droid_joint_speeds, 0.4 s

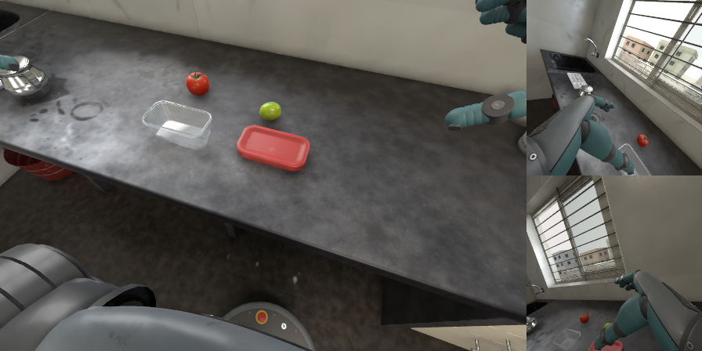R joints 46 60 1 143 -101 61 -97, 353 -80 358, 23 87 -43, 91 -4 42, 96, tips 15 -12 123, 21 106 124, 4 106 125, -13 107 122, -28 104 102. L joints -35 53 104 135 77 -91 86, 282 439 310, 82 -26 -51, -33 -94 -5, 96, tips 15 12 123, 23 -104 125, 6 -106 125, -10 -40 68, -22 -39 61. Torso joints 675. Camera 118 24 464, 52 18 -84, 33 -94 0

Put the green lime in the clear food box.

[0.00, 0.00, 0.00, 0.00, 0.00, 0.00, 0.00, 0.00, 0.000, 0.000, 0.000, 0.000, 0.000, 0.000, 0.000, 0.000, 0.000, 0.000, 0.000, 0.000, 0.000, 0.000, 0.000, -0.04, -0.01, -0.49, 0.12, -0.24, 0.32, 0.10, 0.17, 0.000, -0.021, 0.002, 0.002, 0.018, 0.001, 0.000, 0.020, 0.000, 0.000, 0.000, 0.000, 0.000, 0.000, 0.000, 0.000]
